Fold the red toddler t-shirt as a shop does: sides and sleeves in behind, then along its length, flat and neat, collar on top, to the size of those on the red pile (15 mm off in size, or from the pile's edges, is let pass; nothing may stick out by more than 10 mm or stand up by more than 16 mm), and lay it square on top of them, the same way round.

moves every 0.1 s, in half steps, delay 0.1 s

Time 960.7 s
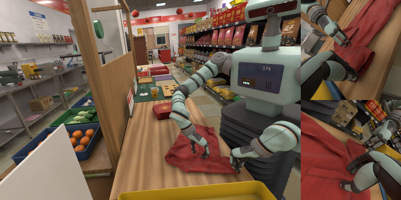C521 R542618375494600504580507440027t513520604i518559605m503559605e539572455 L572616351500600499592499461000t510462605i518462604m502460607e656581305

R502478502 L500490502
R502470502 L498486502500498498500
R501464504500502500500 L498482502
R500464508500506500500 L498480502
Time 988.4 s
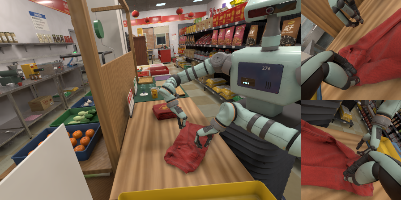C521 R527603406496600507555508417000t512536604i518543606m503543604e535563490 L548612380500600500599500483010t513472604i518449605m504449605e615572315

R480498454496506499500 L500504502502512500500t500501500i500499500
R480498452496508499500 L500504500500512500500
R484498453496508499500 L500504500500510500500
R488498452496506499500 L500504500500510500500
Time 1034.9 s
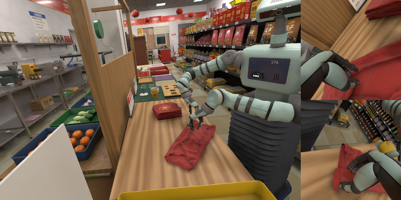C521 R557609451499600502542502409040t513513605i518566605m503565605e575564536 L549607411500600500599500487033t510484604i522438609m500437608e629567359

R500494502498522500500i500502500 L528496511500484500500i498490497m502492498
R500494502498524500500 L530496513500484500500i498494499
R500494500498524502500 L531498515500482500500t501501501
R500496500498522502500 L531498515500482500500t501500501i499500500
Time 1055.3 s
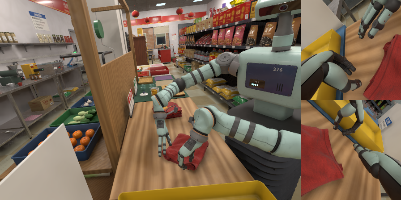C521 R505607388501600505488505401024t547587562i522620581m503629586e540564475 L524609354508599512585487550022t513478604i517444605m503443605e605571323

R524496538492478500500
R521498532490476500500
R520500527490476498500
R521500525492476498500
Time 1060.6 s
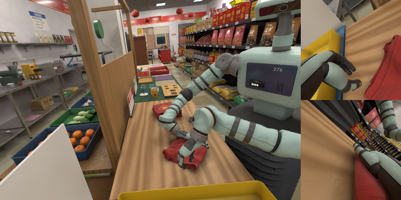C521 R541632399527594481577467445026t547587562i522621580m504631584e552584475 L524609354508599512585488550022t513478604i517444605m503443605e605571323

Rm500497502
R502504500
R502504500m500496503
R502504500m500496504
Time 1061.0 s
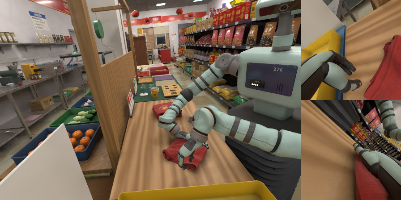C521 R541633399527594480577466445027t547587562i523622579m504630583e552584475 L524609354508599512585487550022t513478604i517444605m503443605e605571323

Ri499498503m500496505
Rt500500501m500495506
Rm500495507
Ri499497503
Rt501500500i499497503
R502492500503500503500t499500500i499497503m500494507
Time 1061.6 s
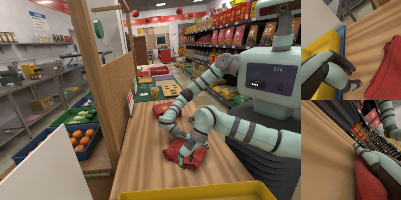C521 R541633399527594480577466446027t547587563i523622580m504631583e552584475 L524609354508599512585488550022t513478604i517444605m503443605e605571323

R504482501505500503500t499500500i499497502m500494507
R504468501505500505500t500500499i499498501m500494506
R502456502505500505500t499501500i500499500
R490450510t498501500i500501498m500500501
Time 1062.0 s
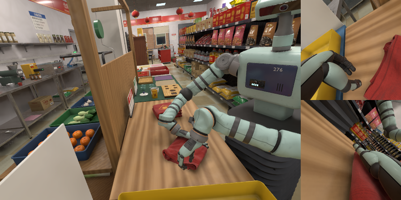C521 R541628400526595482577469445022t548587562i522617585m504625590e550582477 L524609354508599512585487550022t513478604i517444605m503443605e605571323

R477450519i501503497m500504496
R469464528t501500500m500504496
R462484532m500502497
R459496534t501500500i500503496
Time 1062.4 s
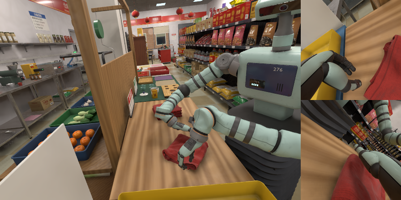C521 R534620406525595483577470444023t547587562i523620583m504626589e547576480 L524609354508599512585488550022t513478604i517444605m503443605e605571323

R462500532t501500500
R468502525
R475502519i500501498
R487500511t499500500
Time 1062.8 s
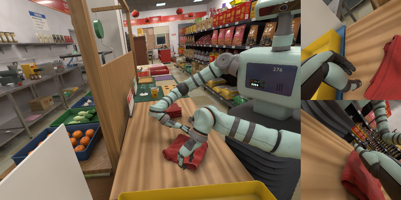C521 R527621411525595483577469445023t548587562i522620583m504626589e546574480 L524609354508599512585487550022t513478604i517444605m503443605e605571323

Ri500501499
Ri500502498
hold
Ri500502498
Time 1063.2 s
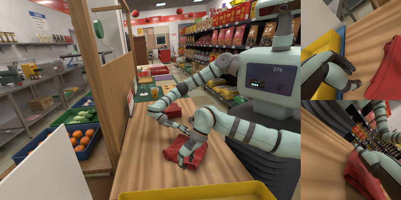C521 R526621412525595483578470445024t546587562i522620582m504626589e546574480 L524609354508599512585487550022t513478604i517444605m503443605e605571323

R502502500
R500508500498500500500
R498516498
R500522498498500500500
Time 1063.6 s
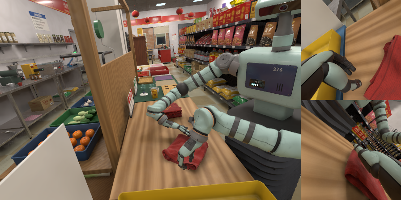C521 R525623412525595482577469445024t546587562i522621581m504626589e546575478 L524609354508599512585487550022t513478604i517444605m503443605e605571323

R500526498498500500500
R502526498498500498500
R502520498
R502514500
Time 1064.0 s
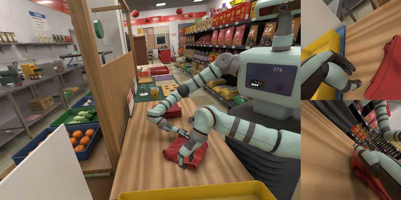C521 R525629412527594481577467445024t546587562i522621581m504626589e547578475 L524609354508599512585487550022t513478604i517444605m503443605e605571323

R504508501m500503496
Rm500503496
R502498498
Rm500502497
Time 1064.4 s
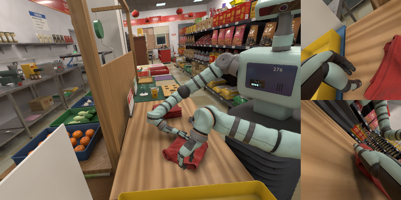C521 R525631412527594481577467445025t546587562i522621581m504629586e547578475 L524609354508599512585487550022t513478604i517444605m503443605e605571323

Rm500502496
R502500500m500502496
R502504500m500502495
R502504498m500502495
R502504500i501501499m500501495
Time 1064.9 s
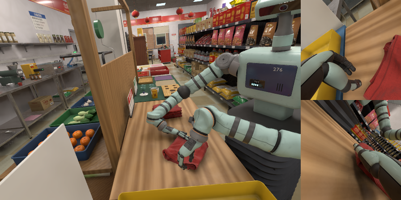C521 R525632412527594480577466445027t546587562i522621581m504631583e547578474 L524609354508599512585487550022t513478604i517444605m503443605e605571323

R502504500m500501495
R502504498i501500499
R502502500m500497502
R504502501
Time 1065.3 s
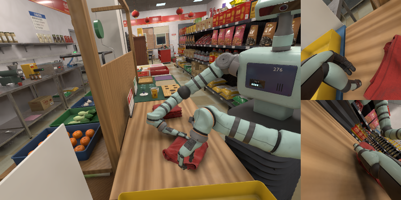C521 R525633412527594481577467445028t546587562i522622579m504632578e547579473 L524609354508599512585487550022t513478604i517444605m503443605e605571323

R504504501i501499500m500497505
R502506500i501499500m500497505
Ri501499500m500496506
R502506500i501498500m500495507
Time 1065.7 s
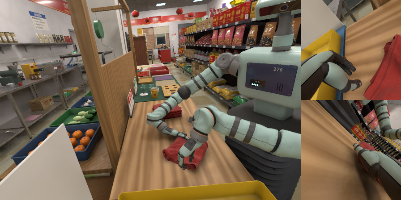C521 R525633412528594480576466445028t546587562i522623579m504632579e547579473 L524609354508599512585488550022t513478604i517444605m503443605e605571323

Ri501499499m500495508
Rm500494509
Ri501497502m500492511
Ri501495504
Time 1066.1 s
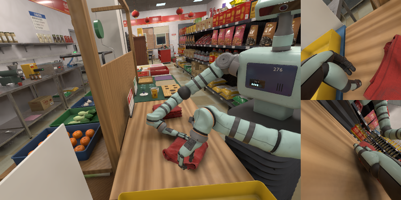C521 R524634412528594480576465446028t546587562i523622577m504634579e547579472 L524609354508599512585487550022t513478604i517444605m503443605e605571323

Ri500495505m500490512
Ri500497504m500489513
Rm500488513
Ri500497505m500488513
Rm500487514
Ri499496505m500487514
Rm500486515
R504498501m499485515
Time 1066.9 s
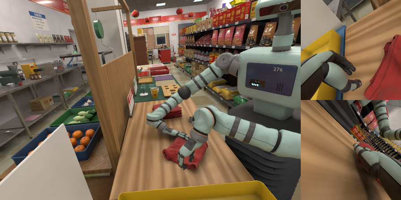C521 R525633412529593479576464446026t546587562i523620581m504632582e547579472 L524609354508599512585488550022t513478604i517444605m503443605e605571323

R504490501506500508500i499497504
R502480500508500510500i500499503m500485514
R502472500
R502466498505500505500i500501499
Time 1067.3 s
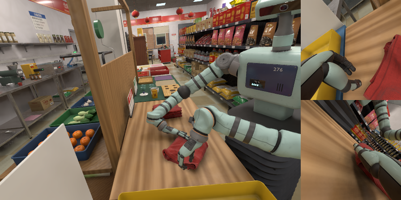C521 R525629412526595481577468445021t546587562i523619584m503623591e547577476 L524609354508599512585487550022t513478604i517444605m503443605e605571323

R504464493505500505500i500502497m500493506
R508464483i500500499m500498502
R513466470i500503497m500503497
R517472461m500508493
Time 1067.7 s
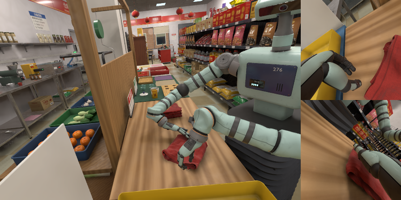C521 R525623409524596483578471445018t547587562i522617585m503617597e546575477 L524609354508599512585487550022t513478604i517444605m503443605e605571323

R520478457m500508492
R522486456i500500499m500508492
R522494456i500500499
R526498457
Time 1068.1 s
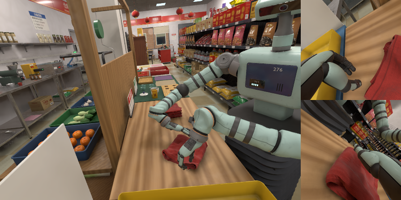C521 R529620400524596484578471445023t547587562i522619584m503627588e545576472 L524609354508599512585487550022t513478604i517444605m503443605e605571323

R529498455i500499500
R525500461i500503497
R521504472
R516516483498500500500
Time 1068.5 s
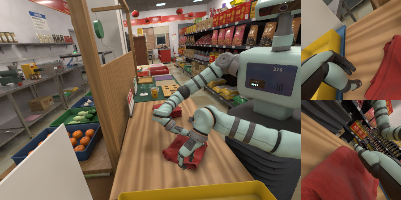C521 R534620391524596484578471445023t546587562i522618585m503628586e546578467 L524609354508599512585487550022t513478604i517444605m503443605e605571323

R510530492497500497500i500500499
R507534497i500500499
R504534499
R504526501498500500500i500499500
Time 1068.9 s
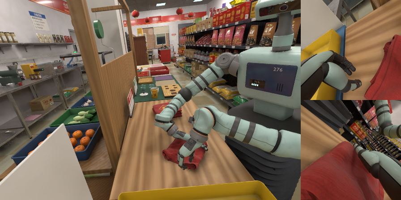C521 R536627390525595482578469445023t546587562i522618585m503628586e548581464 L524609354508599512585487550022t513478604i517444605m503443605e605571323

R502518500i501503496
R502510500
Ri501504494
Ri500503495
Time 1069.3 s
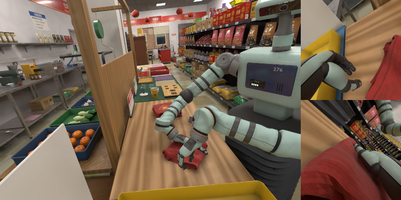C521 R536631390526595481577468445024t546587562i522619584m503628586e549582463 L524609354508599512585487550022t513478604i517444605m503443605e605571323

Ri500501497
Ri500501497
R502498500i500501496
R502502500t500500501
R502504500i500502494
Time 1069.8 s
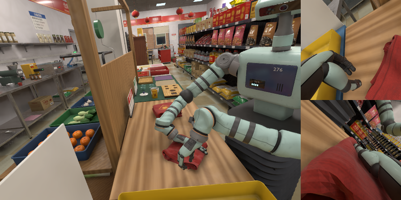C521 R536632390526595481577468445024t547587562i522620581m503628586e549582463 L524609354508599512585487550022t513478604i517444605m503443605e605571323

R502504500t500500501i500500499
R502504500i500500502
R502506500t501499500
R502506500i500498503
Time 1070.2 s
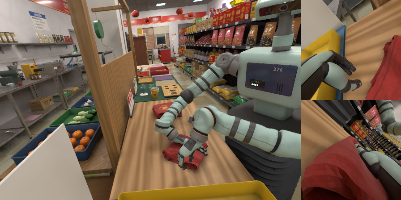C521 R536633390526595481577468445025t546588562i522622579m503629585e550583463 L524609354508599512585488550022t513478604i517444605m503443605e605571323

R500504502t501499501i500499502m501500500
R500504502i500499502
R502506500i500498503
R502506500
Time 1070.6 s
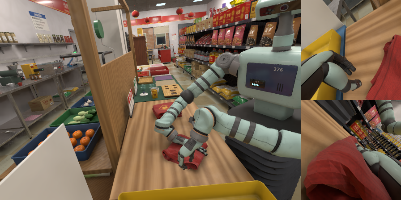C521 R536633390526595481577468445026t547588561i523623579m504630584e550583462 L524609354508599512585488550022t513478604i517444605m503443605e605571323

R502506500m500499502
R502508500i500496505
Rt500498502m500498503
Rt500498503i499495505m500498502
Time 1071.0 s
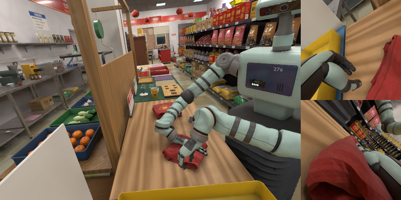C521 R536634390527594481577467445026t547588561i523622579m504631584e550583462 L524609354508599512585488550022t513478604i517444605m503443605e605571323

Ri499495506
hold
Ri499496505
Ri499495505
R500508502
R500502502i499495505m500499501
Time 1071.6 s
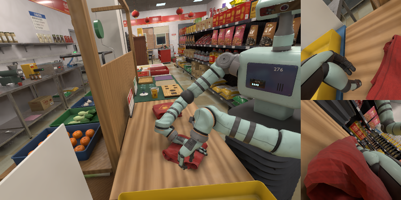C521 R536633390527594480577466446026t547587562i523621581m504630585e550583462 L524609354508599512585488550022t513478604i517444605m503443605e605571323

R502494502505500505500m500499500
R502484502m500499499
R500474502503500505500m500499499
R500468502503500505500i500499501m500499498
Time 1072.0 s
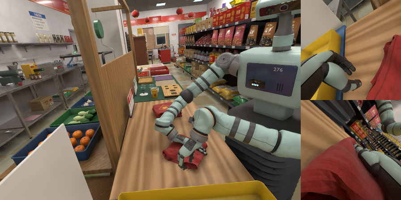C521 R535629390525595483578470445023t546586564i522617585m504627588e549582464 L524609354508599512585487550022t513478604i517444605m503443605e605571323

R498464498t500500499i500502498m500502497
R492466490t500501499i500503497m500502497
R484468480i501503497m500501499
R480476473t500501499
